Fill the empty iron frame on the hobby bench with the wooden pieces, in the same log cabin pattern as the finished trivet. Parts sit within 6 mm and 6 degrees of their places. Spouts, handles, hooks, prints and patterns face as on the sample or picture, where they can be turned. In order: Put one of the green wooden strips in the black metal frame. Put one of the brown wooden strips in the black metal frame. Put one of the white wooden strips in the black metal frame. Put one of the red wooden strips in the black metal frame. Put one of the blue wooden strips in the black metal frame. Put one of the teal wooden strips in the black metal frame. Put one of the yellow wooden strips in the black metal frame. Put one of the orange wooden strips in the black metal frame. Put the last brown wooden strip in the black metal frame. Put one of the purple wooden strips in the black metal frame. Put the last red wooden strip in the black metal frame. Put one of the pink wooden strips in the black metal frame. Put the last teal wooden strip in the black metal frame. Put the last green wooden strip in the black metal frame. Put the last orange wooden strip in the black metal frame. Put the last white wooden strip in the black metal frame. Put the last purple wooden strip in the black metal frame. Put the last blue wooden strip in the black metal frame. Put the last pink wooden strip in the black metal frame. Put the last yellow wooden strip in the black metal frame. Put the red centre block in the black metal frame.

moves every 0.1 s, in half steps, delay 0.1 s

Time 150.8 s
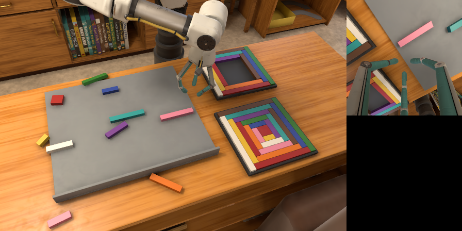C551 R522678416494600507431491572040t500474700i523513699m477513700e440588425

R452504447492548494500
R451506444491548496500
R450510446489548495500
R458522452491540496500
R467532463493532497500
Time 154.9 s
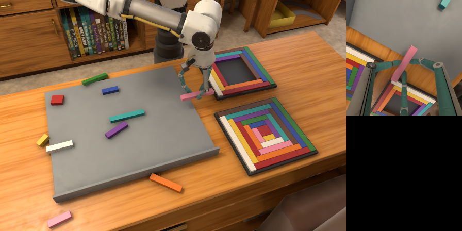C551 R532678418502600500468500595028t500483701i519511699m480511699e445586425

R614498592502502496500
R614500592502502496500
R616500591502502496500
R616502591500502496500
R615504590500502496500e616502512
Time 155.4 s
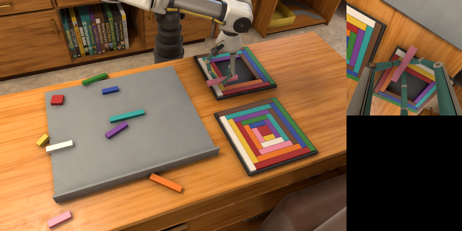C551 R556678437504600501469500595028t500483701i519511699m480511699e468585424

R601514582e602504514
R579526563502500496500e580510513
R551530543e552520506
hold
hold
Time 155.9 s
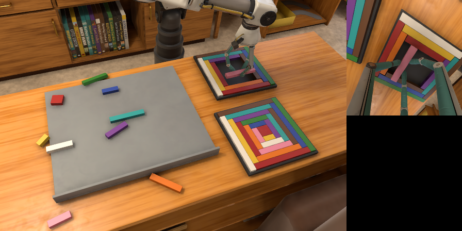C551 R572683449505600502469500595028t500483701i519511699m480511699e485586426

hold
hold
R501508503
R501516503
R499520502
